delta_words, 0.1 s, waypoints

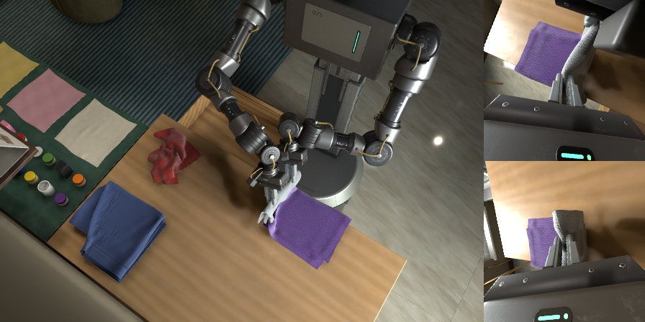R 65 1513 618, 10 87 -48, -86 32 41, 11. L 138 1521 705, 7 81 -58, -87 33 36, 9. Base. Camera 2482, -2 89 46, 100 3 0

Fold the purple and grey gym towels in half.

R left 1 near 1 tipaway 0 close 4 L away 1 tipleft 1 close 2 B499500500
